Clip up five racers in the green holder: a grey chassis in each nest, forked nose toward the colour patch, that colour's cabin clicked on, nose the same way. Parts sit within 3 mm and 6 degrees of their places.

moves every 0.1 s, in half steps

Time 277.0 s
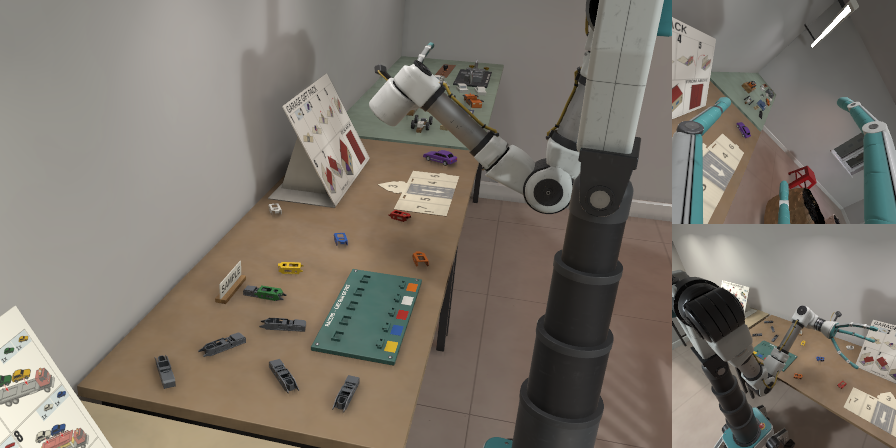C524 R556602690531507595589464473175t500404700i583548700m417548700e615629593

R501498497
R501496497t500506500i495497500m505497500
R501494497t500512500i490494500m510494500
Rt500512500i490494500m510494500
R502494496t500511500i491495500m509495500
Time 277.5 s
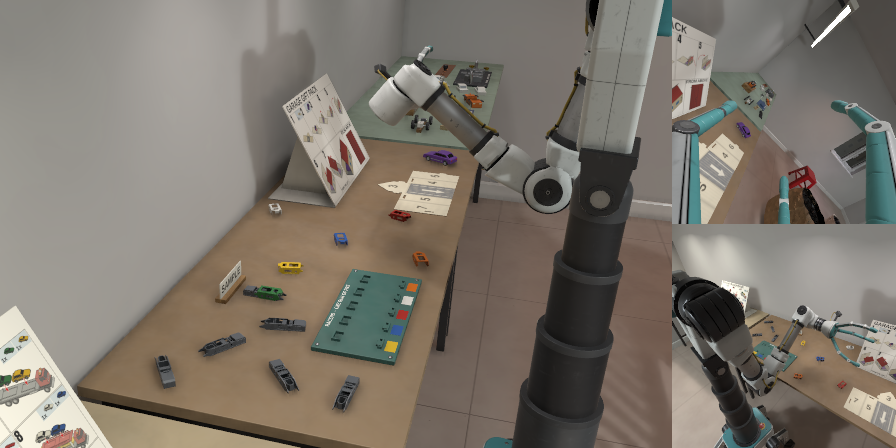C524 R556601690531507595589464473157t500416700i573542700m427542700e615629593

Rt500511500i490495500m510495500
Rt500511500i491495500m509495500
Rt500511500i491495500m509495500
Rt500511500i491494500m509494500
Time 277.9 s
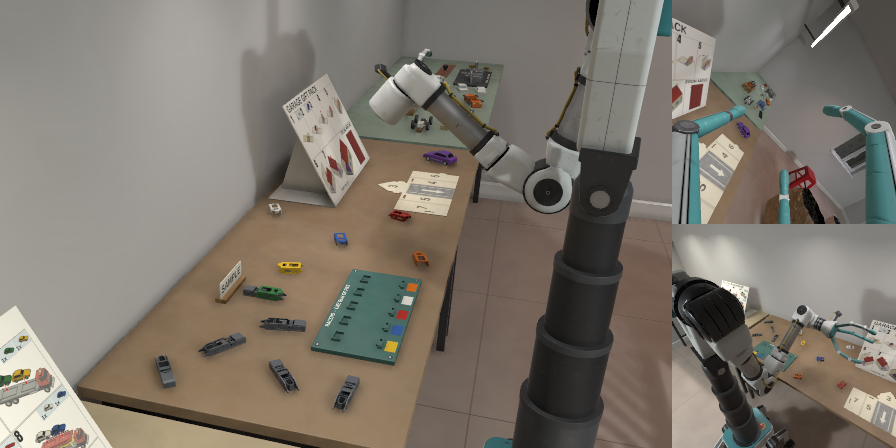C524 R556601690531507595589464473133t500428700i563537700m437537700e615629593

Rt500511500i491494500m509494500
Rt500511500i490494500m510494500
R502496496t500511500i490495500m510495500
R501494494t500511500i490495500m510495500
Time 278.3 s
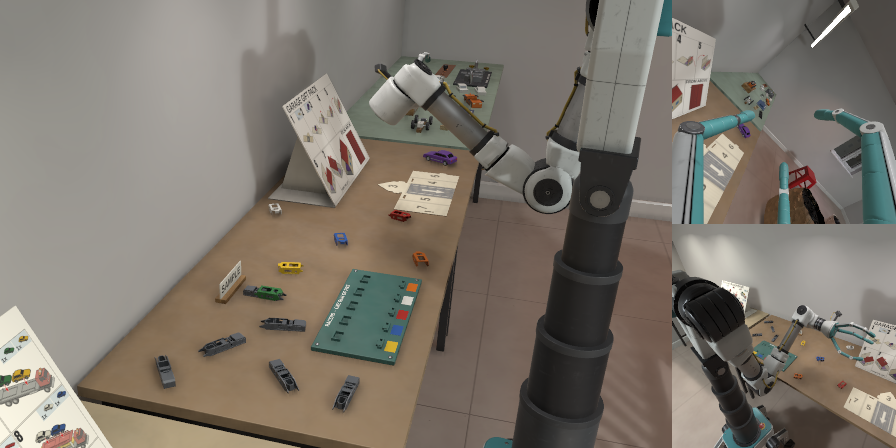C524 R556601690531507595589464473100t500445700i549528700m451528700e615629593

Rt500512500i490494500m510494500
Rt500512500i490494500m510494500
Rt500512500i490494500m510494500
Rt500512500i489494500m511494500
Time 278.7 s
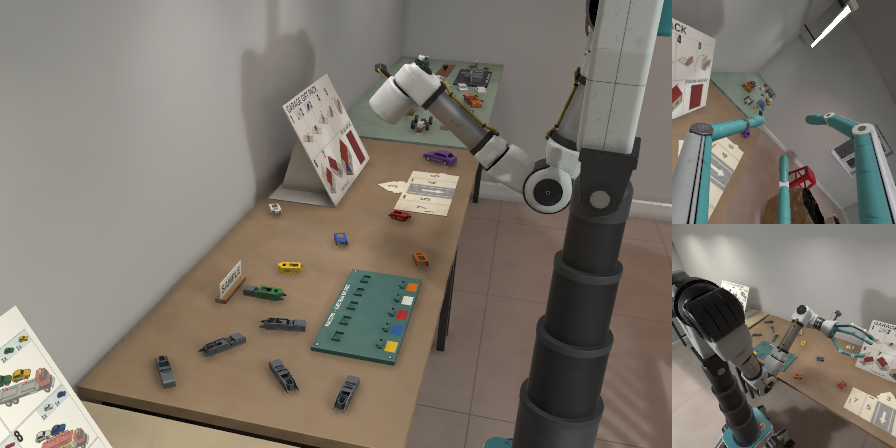C524 R556601689531507595589464473070t500461700i537521700m463521700e615629593

Rt500505500i491495500m509495500
Rt500504500i495497500m505497500
R503496498t500504499i497498499m503498499
R504494499504502499500t500502500i499499500m501499500
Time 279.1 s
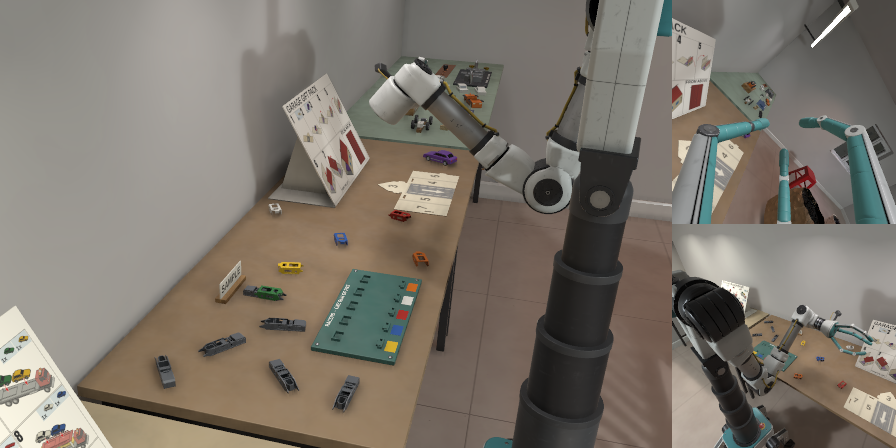C524 R556601690531507595589464473052t500469700i528516700m472516700e615629593

R507492503509504499500
R508488509514508500500
R511482512519510499500
R513474515526514499500
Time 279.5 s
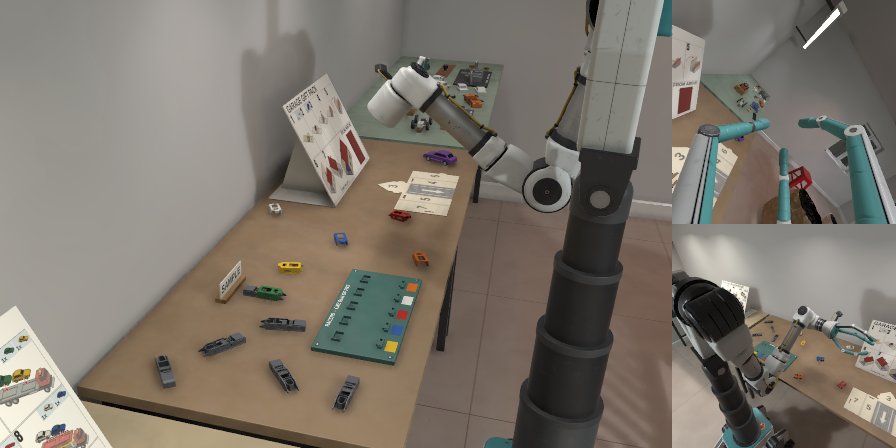C524 R558599691534502594588465469051t500469700i528516700m472516700e615629595

R516466516532516498500
R516458516541516497500e492496534
R514450514547516495500e491494537
R511442512554516495500e490494543
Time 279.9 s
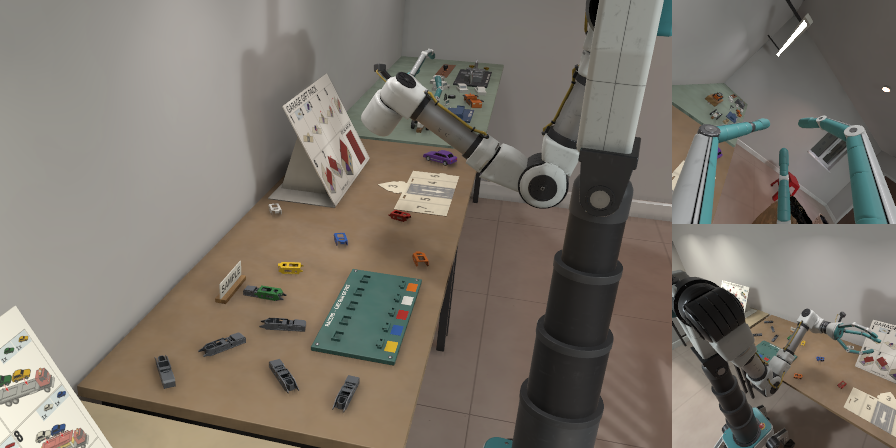C524 R560593694542484589585472455051t500469700i528516700m472516700e614629600

R507432507563514494500e490492550
R501426502570510494500e491490554
R492418491578506491500e491486559
R481416482585500486500e490484564
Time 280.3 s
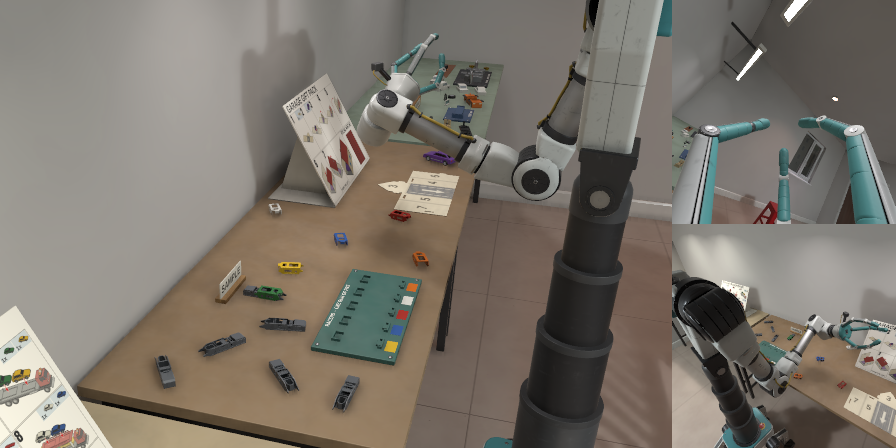C524 R561578694547448571580491440051t500469700i528516700m472516700e612627609

R465418470590494480500e490482567
R453424459594486475500e491478569
R438434448597478469500e490476572
R424448440597470461500e493472575
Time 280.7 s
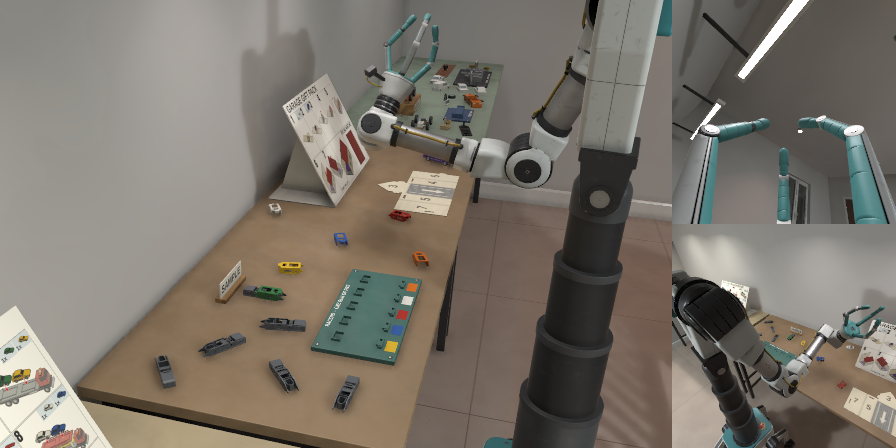C524 R553563686535413535584512446051t500469700i528516700m472516700e610624620

R410470435597464451500e492468578
R401496432595458441500e493464579
R397526432590454430500e495462578
R393554434583450420500e495458578
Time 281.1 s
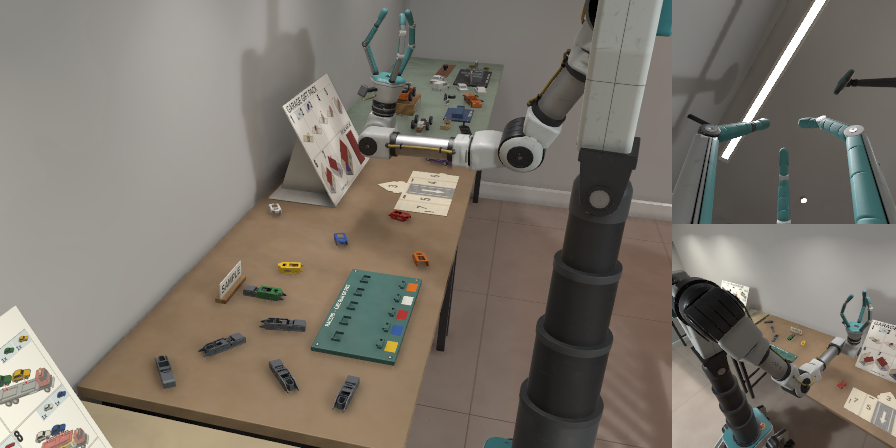C524 R535559672503401487596507474051t500469700i528516700m472516700e609619632

R392576436578448411500e494454577
R392590428575450407500e487452574
R391598414573454408500e482448570
R393596391577458414500e473444564
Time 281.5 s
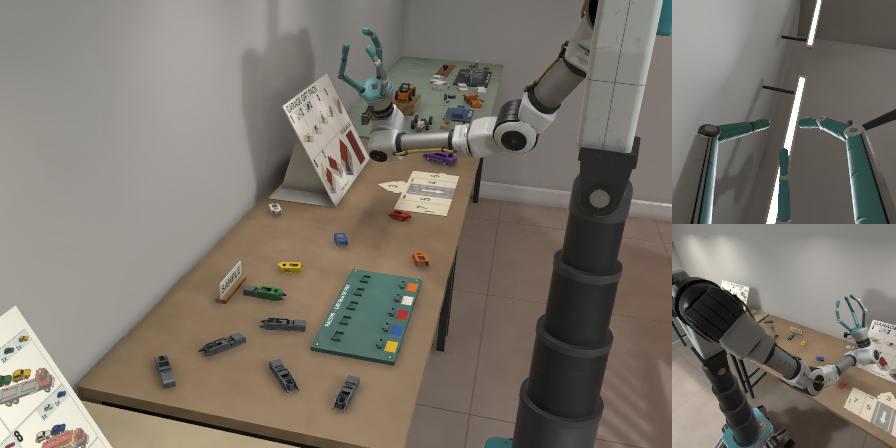C524 R514575658468425443593463497051t500469700i528516700m472516700e608611644

R394588364585462426500e464440558
R399582339597466440500e454436550
R409578322605468456500
R424578319614468472500
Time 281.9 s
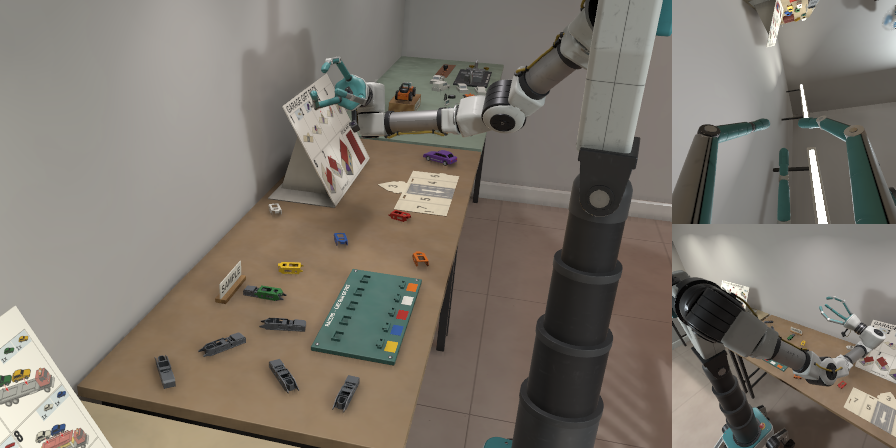C524 R498591635463470412576436490051t500469700i528516700m472516700e601602652

R442582334618468486500
R456588363619470497500
R467590401618470507500
R473588439613472513500e450416529
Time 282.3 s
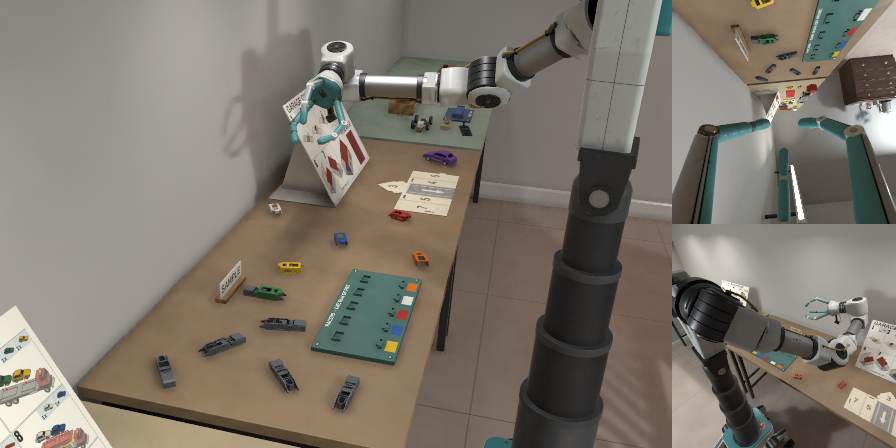C524 R489613607481542411576448460051t500469700i528516700m472516700e591589657

R476582475607474520500e456418527
R476572507601476521500e462422523
R474558530593478524500e468426521
R471544543584480525500e473430518
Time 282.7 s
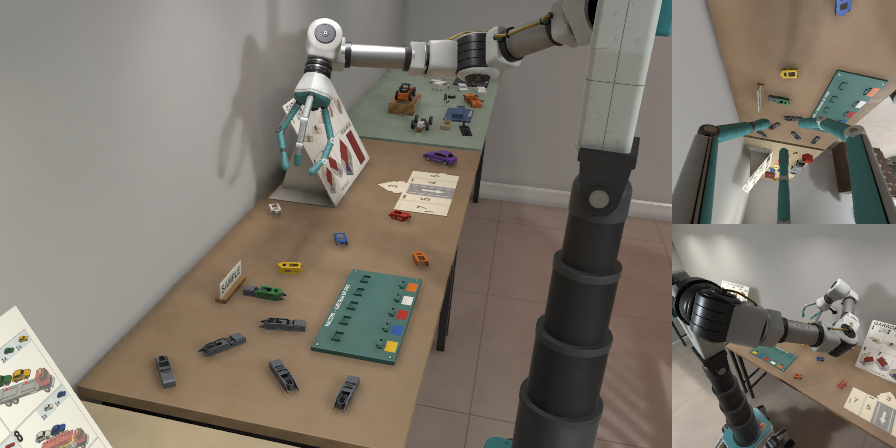C524 R485629608484583447586485452051t500469700i528516700m472516700e584576661

R471530551577480525500e480436516
R472518555570480525500e483442514
R471506553563482522500e486448512
R471498551555482521500e489456509
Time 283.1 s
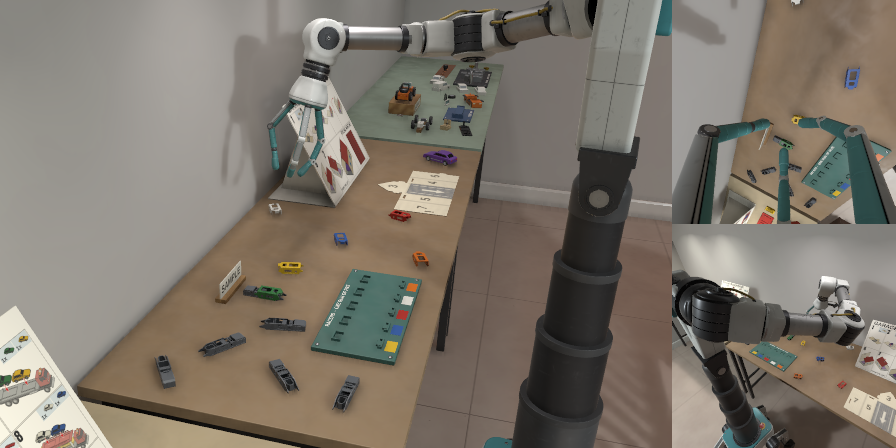C524 R480635619477595479591514461051t500469700i528516700m472516700e581566664

R475494546547484519500e491460508
R480490538537486516500e493466507
R484490530531490513500e497472507
R487490521523492509500e498480504
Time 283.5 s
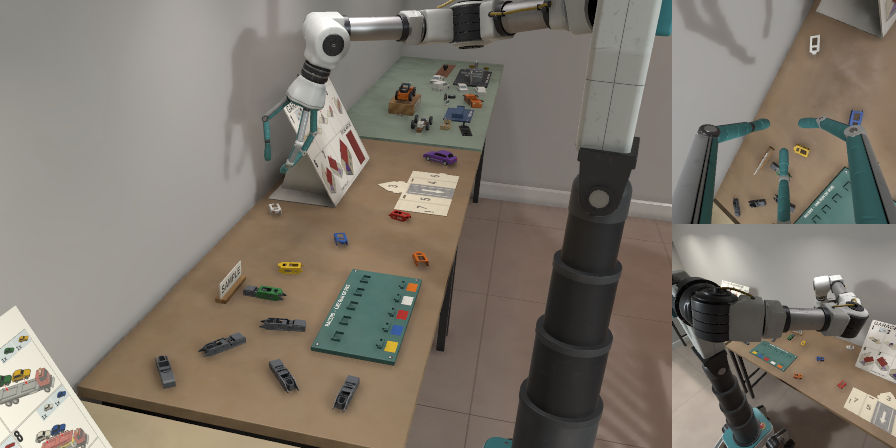C524 R474634629466594503591533476051t500469700i528516700m472516700e579560665

R492492513516494506500e499488503
Re498494501
hold
R502498499
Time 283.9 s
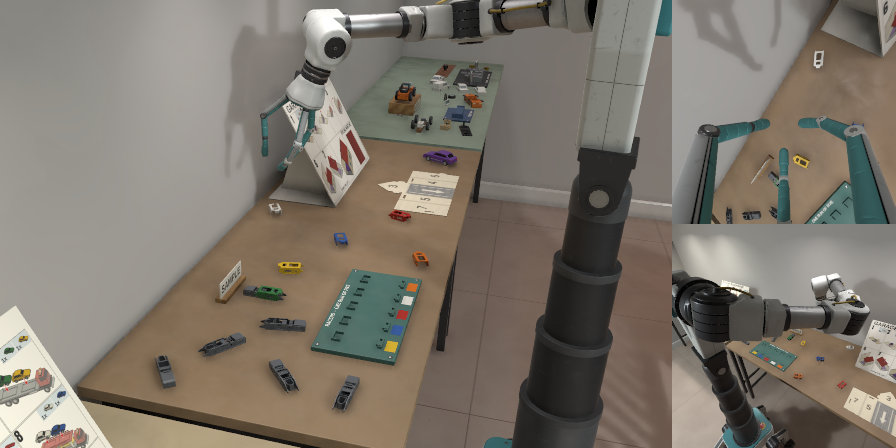C524 R473633631464593509591537481051t500469700i528516700m472516700e579558665

hold
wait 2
B500501504
B502504515
B503508528
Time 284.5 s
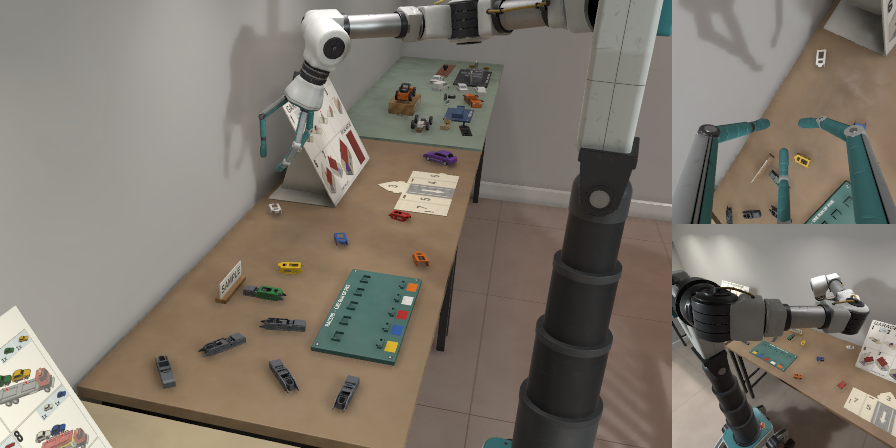C524 R471633629463593508591538483051t500469700i528516700m472516700e576558664

B504512541
B505516552
B506518561
B506520567
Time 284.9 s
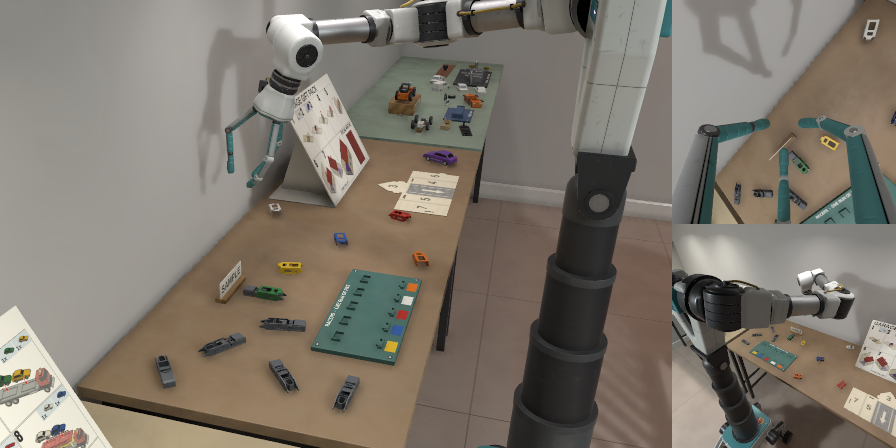C524 R456633599463593502593537497051t500469700i528516700m472516700e553558649

B506520572
B506521574
B507521573
B507520569
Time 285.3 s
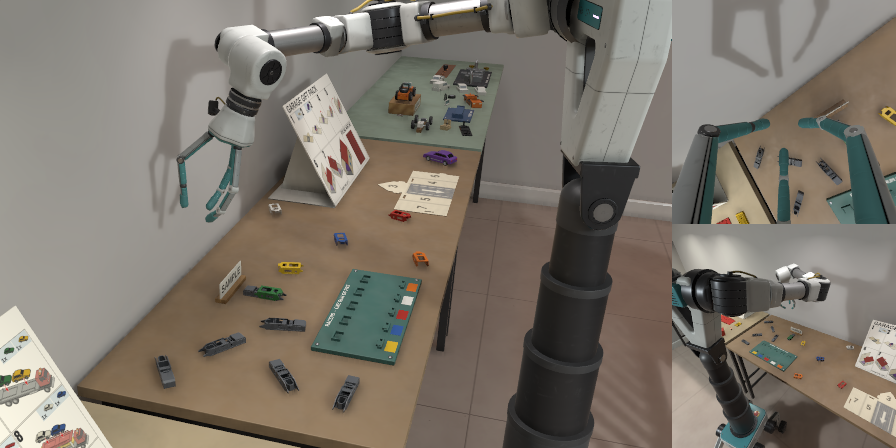C524 R442633552463593494591537518051t500469700i528516700m472516700e526558624

B506518563
B504516555
B504513545
B503509534
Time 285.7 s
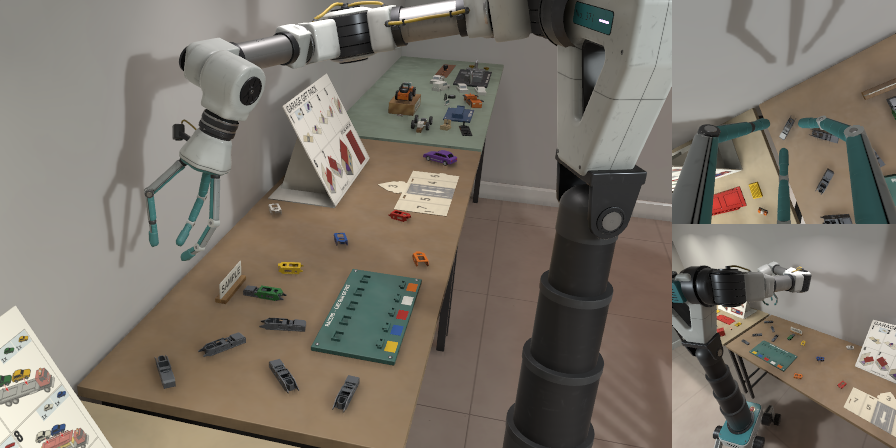C524 R439633518465593489587537532051t500469700i528516700m472516700e510558601

B502505521
hold
hold
hold
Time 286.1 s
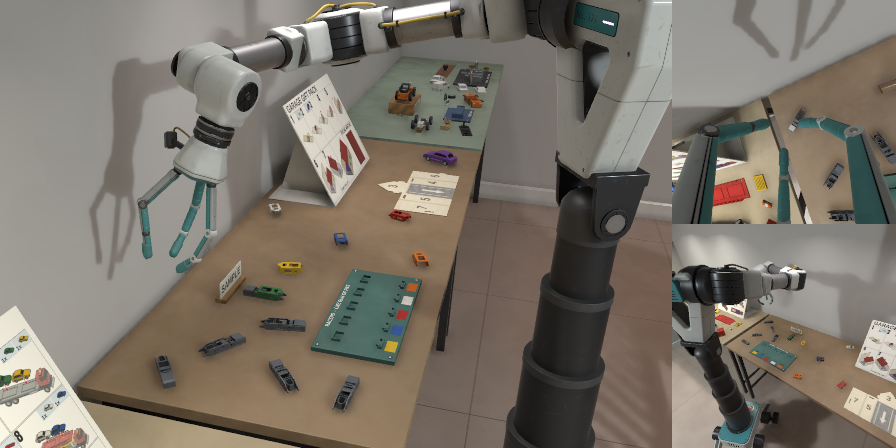C524 R439633507465593487586537536051t500469700i528516700m472516700e507558596

hold
hold
hold
hold
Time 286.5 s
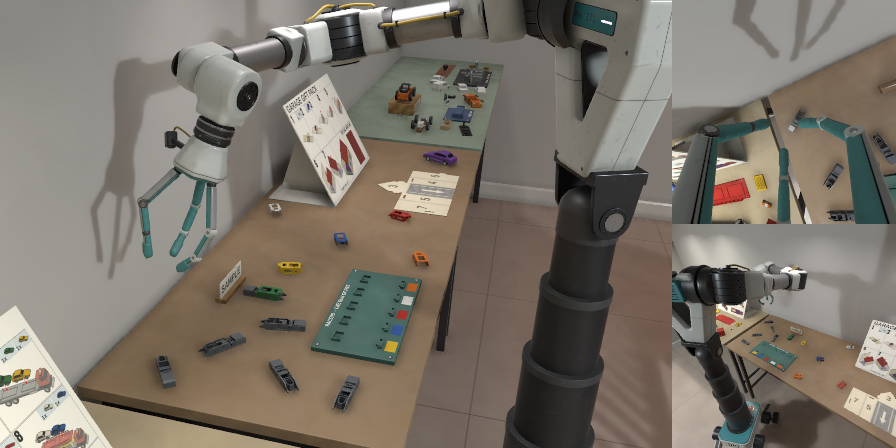C524 R439633508465593486586537536051t500469700i528516700m472516700e506558596

hold
hold
hold
R503502498
R503514498e503524501
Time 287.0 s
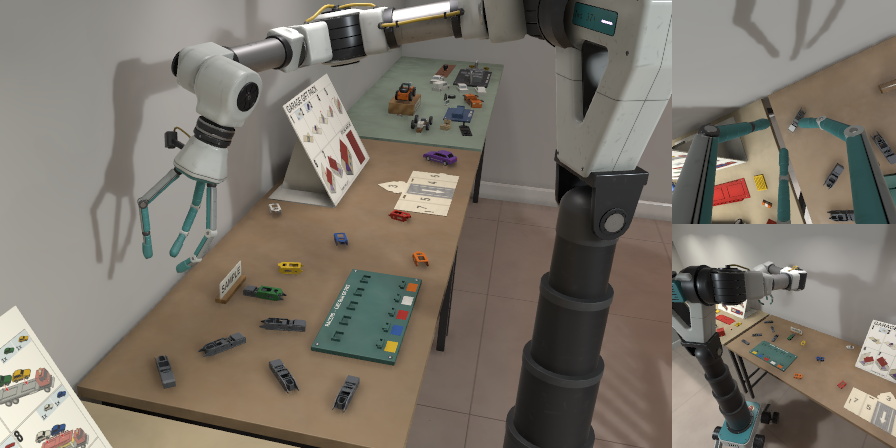C524 R439633508465593487585537536051t500469700i528516700m472516700e506558595

R503530498e503546501
R502548499e503564501
R502560499e503574501
R502566499e503576501
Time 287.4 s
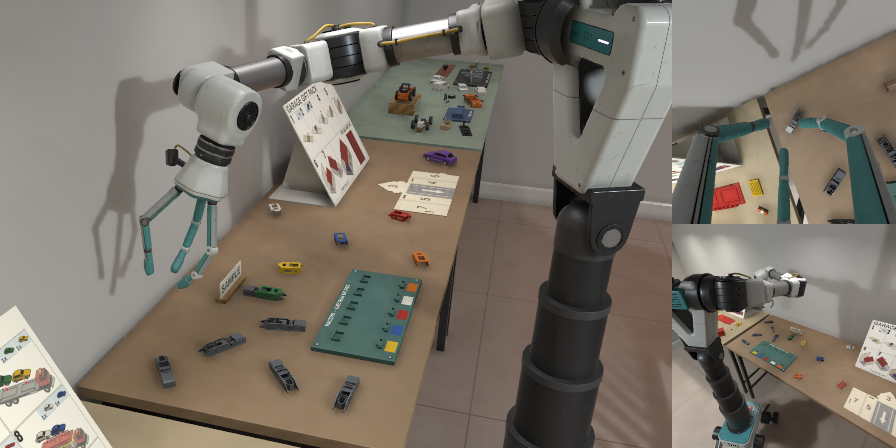C524 R439642508465593487586537536051t500469700i528516700m472516700e507567595

R503564498e503574501
R503558498e503570501
R502552499e501564502
R502550499e501562502
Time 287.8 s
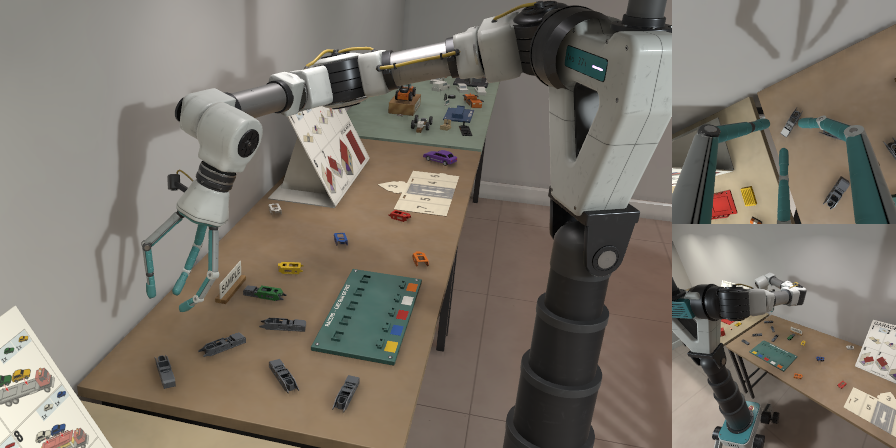C524 R439653508465593486585537536051t500469700i528516700m472516700e507579595

R502546499e499558503
R503544501e499560503
R504536499e498556504
R503522498e499542506
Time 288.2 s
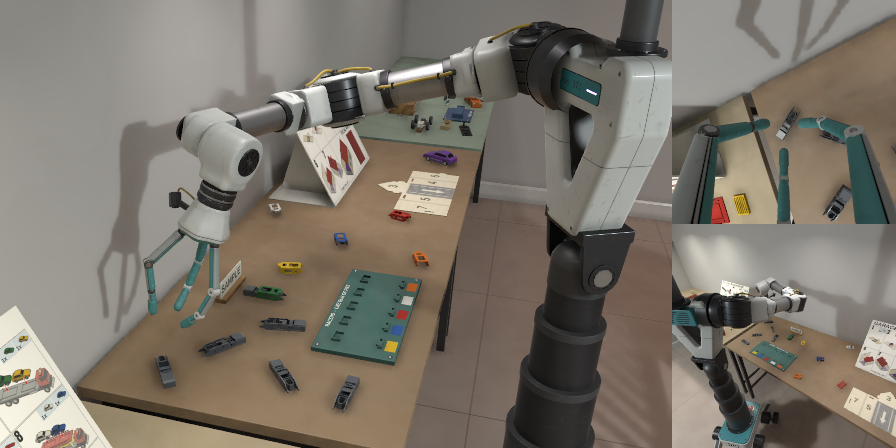C524 R439660508465593487586537536051t500469700i528516700m472516700e507588596

Re498524501
hold
hold
hold
hold
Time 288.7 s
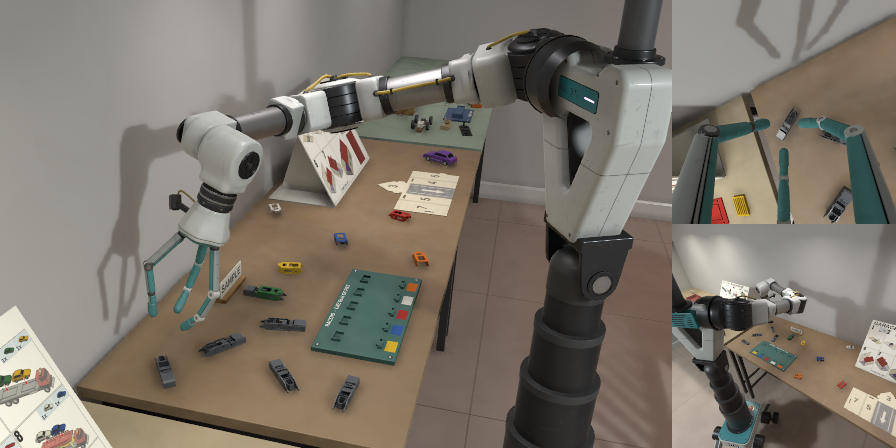C524 R439660508465593486585537536051t500469700i528516700m472516700e507591596

R501504497502500496500
R499510496504500492500
R492520491508500483500
R487530487509498474500
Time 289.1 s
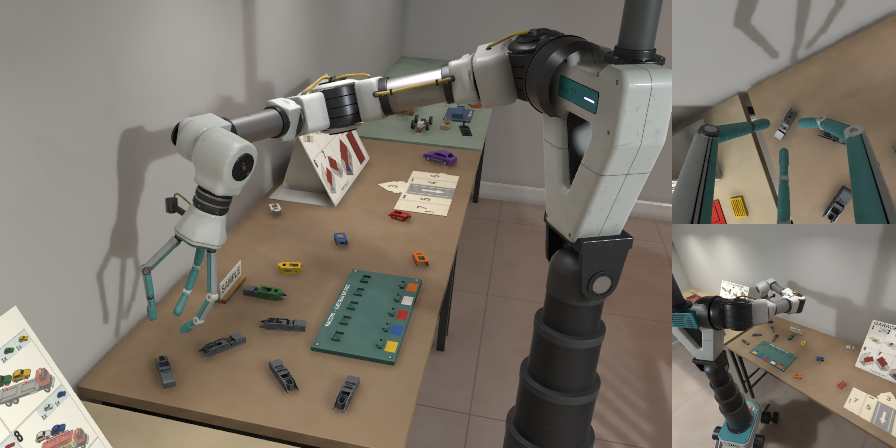C524 R438662507469594488587533537051t500469700i528516700m472516700e506591593

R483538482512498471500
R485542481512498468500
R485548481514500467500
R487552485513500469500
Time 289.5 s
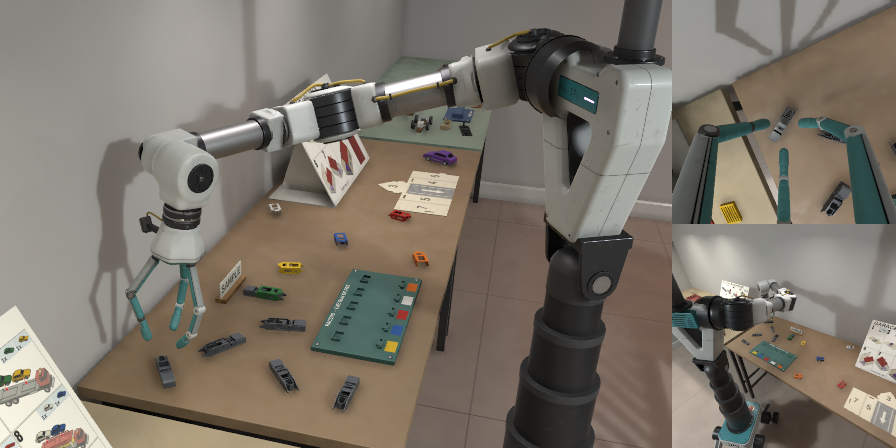C524 R436670505488599495591513539051t500469700i528516700m472516700e503591577

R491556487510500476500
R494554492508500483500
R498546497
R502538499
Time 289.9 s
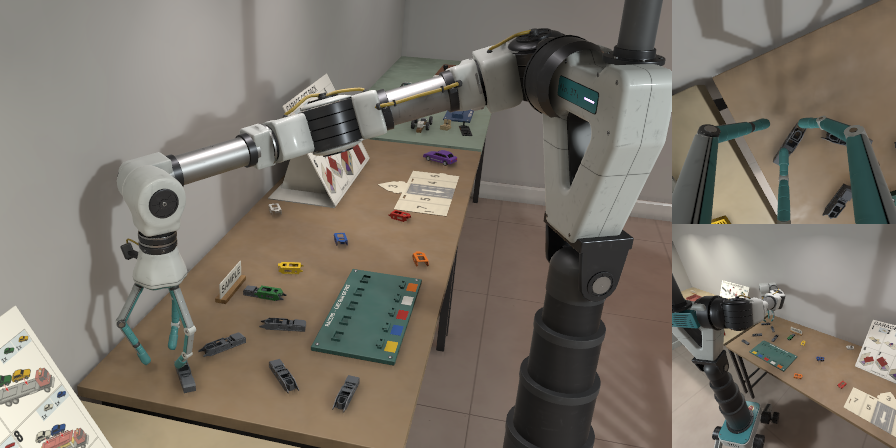C524 R435679504500600500592500540051t500469700i528516700m472516700e503592561

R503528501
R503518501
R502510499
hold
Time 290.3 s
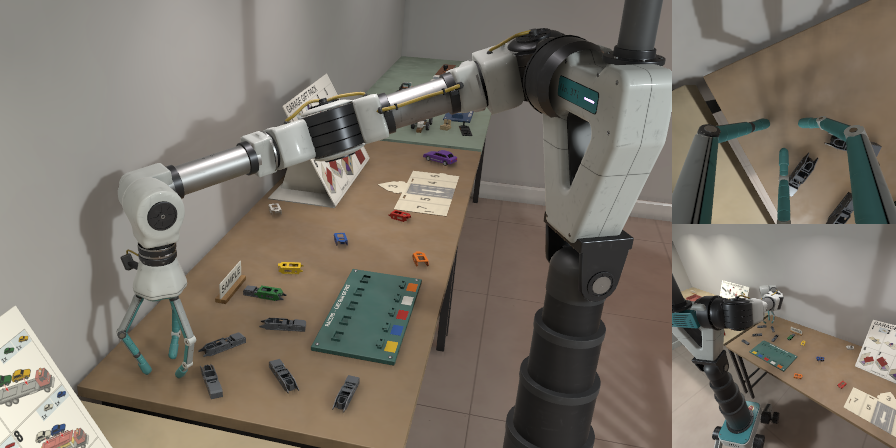C524 R435683504500600500592500540051t500469700i528516700m472516700e504593559

hold
hold
R504480499
R504462499499500503500
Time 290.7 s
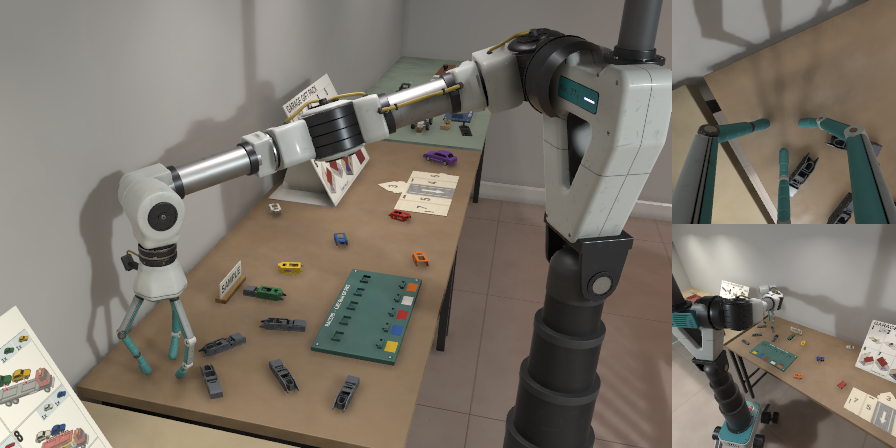C524 R435683504500600500592500540051t500469700i528516700m472516700e504593559

R512436499495500511500
R521420498492500520500
R538416499488500529500
R558426497483500536500
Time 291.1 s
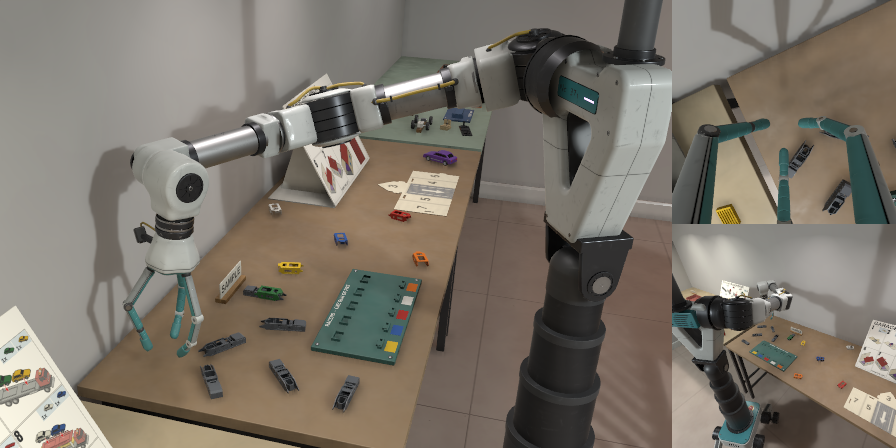C524 R438670503487599496591514539051t500469700i528516700m472516700e503591573

R584444492480500535500
R608470485483502528500
R618492481486502519500
R600514481490502514500
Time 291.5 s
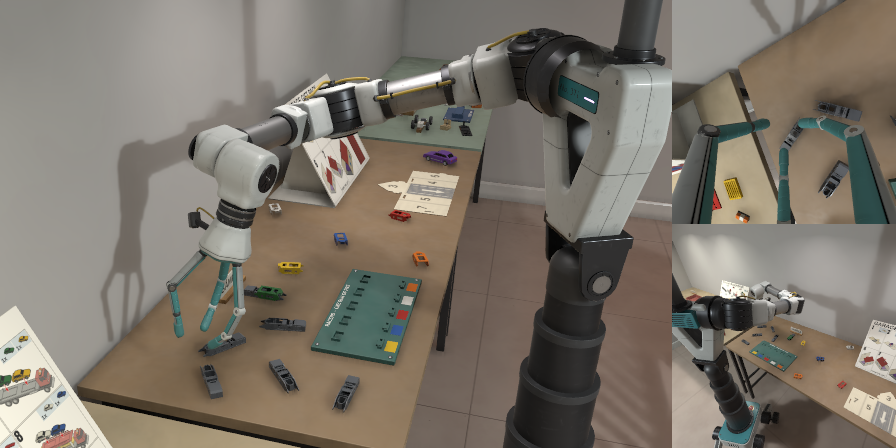C524 R453666501471595486588532536051t500469700i528516700m472516700e506593592

R573526487492500510500
R542524491
R519518497
R508508497
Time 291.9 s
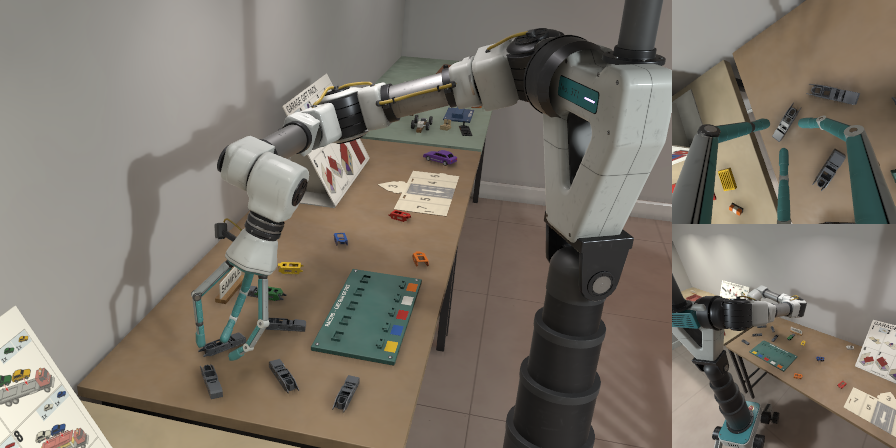C524 R460669500467593484586536535051t500469700i528516700m472516700e509596596

hold
hold
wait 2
R501500497502500496500
R497504495503502491500
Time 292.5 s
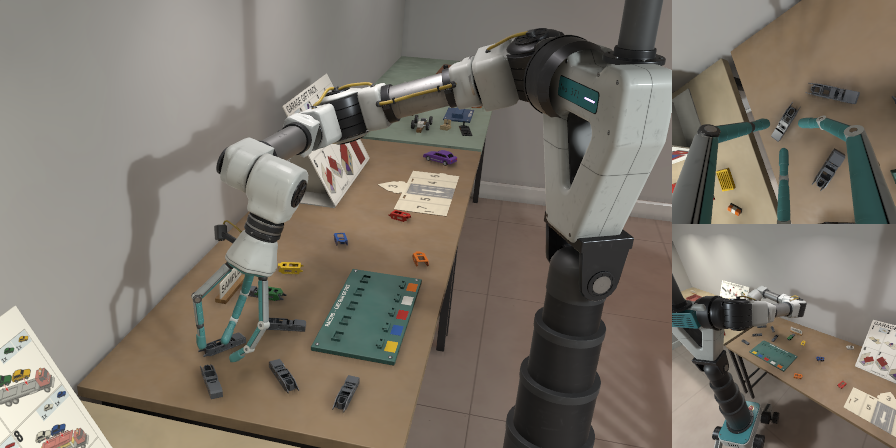C524 R460670500469594484587535535051t500469700i528516700m472516700e509597596

R488512493509502482500
R483518490514504471500
R479522487517504464500
R478526486518504462500
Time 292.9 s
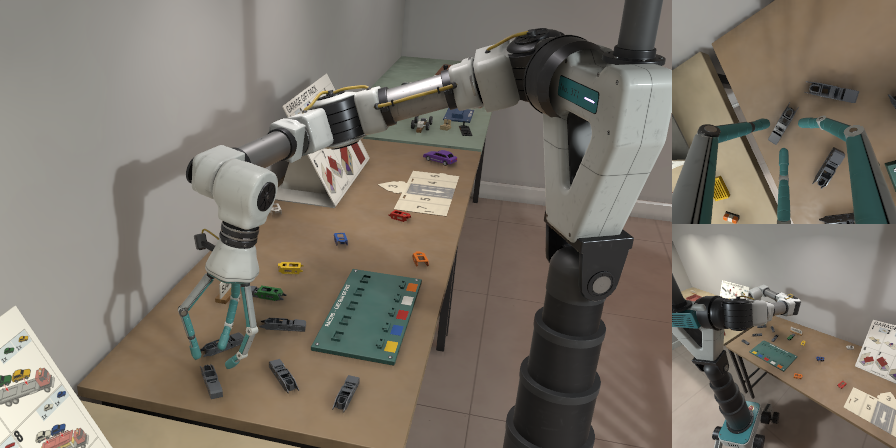C524 R458673499482598491591520535051t500469700i528516700m472516700e506596587

R481532486515504466500
R485536488513504472500
R493536493509502484500
R498532497
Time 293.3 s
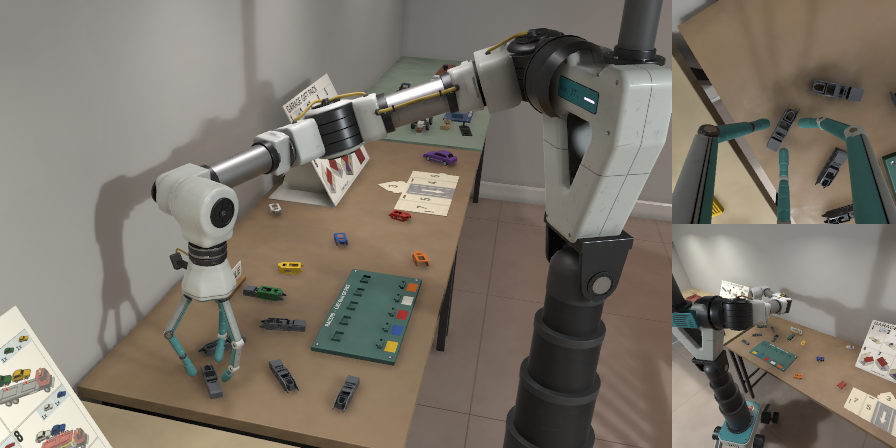C524 R456680498500600500594500534051t500469700i528516700m472516700e505597573

R502524499502500499500
R502518499
hold
hold
